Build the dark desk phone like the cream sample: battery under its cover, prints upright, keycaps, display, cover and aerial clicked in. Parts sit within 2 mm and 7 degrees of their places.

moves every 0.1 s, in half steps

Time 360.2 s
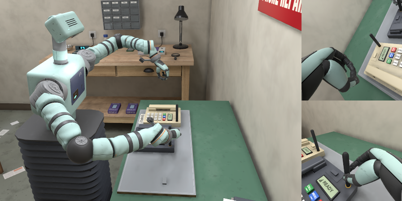C526 R515666500484571569597497526001t513530604i513550605m505538553e435628429 L511635598500600500414500551000t515466591i517457591m506463557e443592667

Rt500499500i500501500 Lt500498499
Rt500499500i501501500
Rt500498500i500502500
Rt500498500i500502500
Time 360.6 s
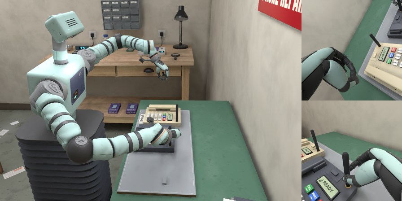C526 R515666500484571569597497526005t513528604i514552605m505538553e435628429 L511635598500600500414500551000t514466590i517457591m506463557e443592667

Rt500494500i500506500m500500501
Rt500493500m500501503
Ri500504500m500498506
Ri499502500m500499506
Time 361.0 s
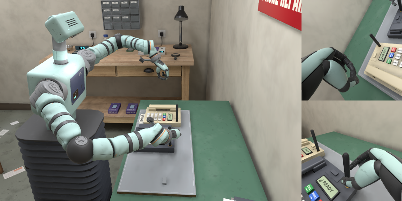C526 R515666500484571569597497526014t513521604i514558605m505537557e435628429 L511635598500600500414500551000t514466590i517457591m506463557e443592667

R498496498m500499506
R499490494 Lt501499499i500501499
R500484488
R503474481m500500501
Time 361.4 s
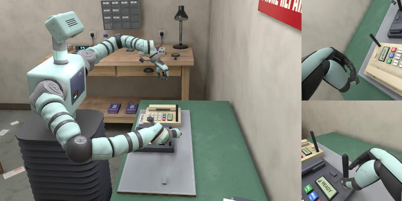C526 R515664499484571569597497526014t513521604i513558605m506537561e435627428 L511635598500600500414500551000t515466590i517457591m506463557e443592667

R502466479
R500476488
hold
R498496500
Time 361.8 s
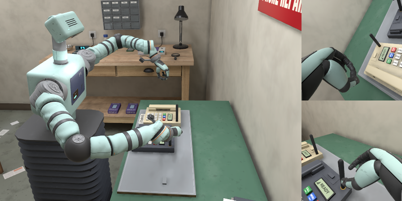C526 R515660496484571569597497526014t513521604i513558605m506537562e434625427 L510635598500600500414500551000t515467590i517457591m506463557e443592667

hold
R498496500
R498484498496500499500t500505500i500495500
R499466494489500496500
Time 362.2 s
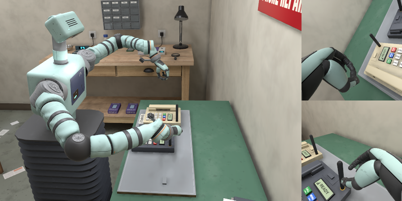C526 R516658496484573567597497526012t513522604i513557605m506537562e435624427 L511635598500600500414500551000t515467590i517457591m506463557e443592667

R498454498474500493500i500495500
R495450507455500490500t500504500i500495500
R495452515443502488500t500504500i501495500 Li500502499
R494460521436502485500i501495500
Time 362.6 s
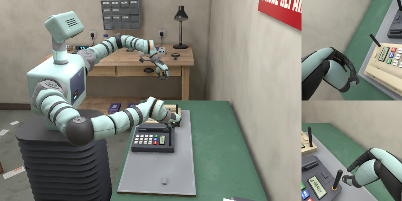C526 R515649497491592537597499526004t513527604i513551606m506537562e438609427 L510635598500600500414500551000t515467590i517457591m506463557e443592667

R494470523438500485500t500504500i501494500
R494480523447500487500t500504500i500495500 Lt500498499
R493494520462502491500t500504500i501494500
R495506517479502494500t500504500
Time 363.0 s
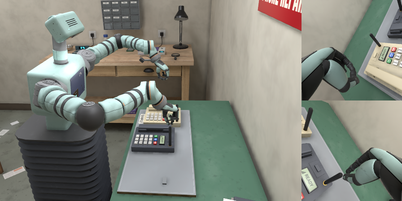C526 R515647500499600505597500526000t513531604i514546606m506537562e446599433 L511635598500600500414500551000t515467590i516457591m506463557e443592667

R496512511489500498500t500504500i501496499
R497510505t500504500i500498499
R496510501t500501499i500497499
R496514499t500504498i500495498m500500499
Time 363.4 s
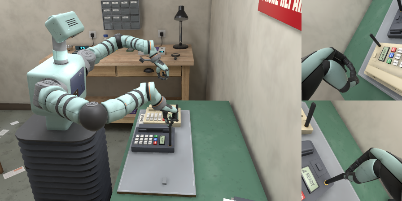C526 R515650502500600500597500526000t513533605i514543605m506537562e448600435 L511635598500600500414500551000t514466590i516457591m506463557e443592667

R498514498m500500498
R498516498t500506498i501492497m500500497
R498520498t501511496i502488495
R498526498t501513495i502486494m500500497 Li500501499
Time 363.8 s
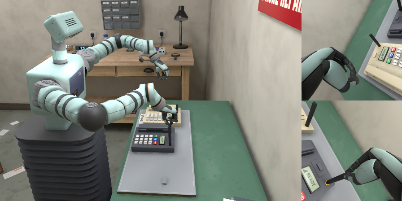C526 R514651502501600500597499526000t513533604i514541605m506537559e448601435 L510634598500600500414500551000t514466590i516457591m506463557e443592667

R499528496t501508497i501492497
Rt501506499i501494498m500500497
R500514498
R499494496
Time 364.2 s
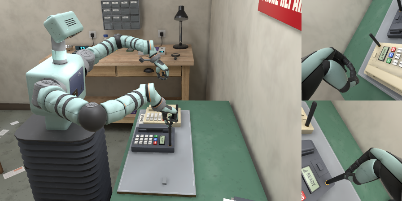C526 R515651502500600500597500526000t512534604i514542605m506537556e448602436 L510635598500600500414500551000t514466590i516457591m506463557e443592666

R499476492t501506498i501492497m500500501
R498462490t501508497i501491496m500500501
R494466491t501510496i501490496m500501500
R493482497t501511496i502490496m500501498
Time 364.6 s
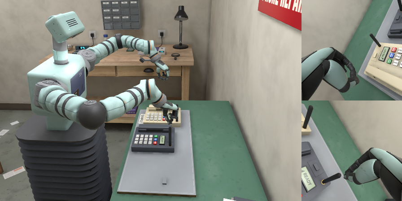C526 R515645500500600500597500526000t512534604i514541605m506537556e447598434 L511635598500600500414500551000t514466590i516457591m506463557e443592667

Rt502512496i502489495
Rt502512496i502487495m500500498
Rt502513495i502487494m500500498
R500498498
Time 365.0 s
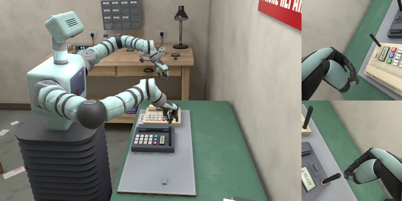C526 R515645500500600500597500526000t512535604i516541605m506538554e447598435 L511635598500600500414500551000t514466590i516457591m506463557e443592667

R498492498t502508497i500491496m500500498
R495474497t501497500i499503501m500500501
R492456491t501479501i498523502m500499506
R486446468t501469500i498534501m500500507
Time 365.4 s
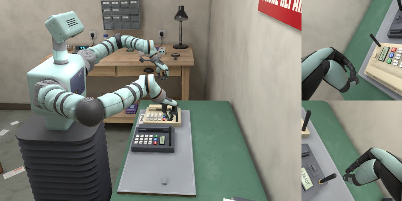C526 R514639498500600500597500526006t512526605i514551607m506537556e446595434 L511635598500600500414500551000t514466590i516457591m506463557e443592667

R479448443t500471500i498531499m500501506
R473464420t500482499m500500505
R468484404i500509497
R468496404500500500500t500498500
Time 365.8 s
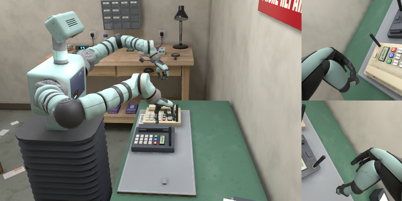C526 R509633483500600500597500526041t512503604i513575606m506537562e433591424 L511635598500600500414500551000t514466590i516457591m506463557e443592667

R470504416i500500499
R476512435
R483516454
R492510477
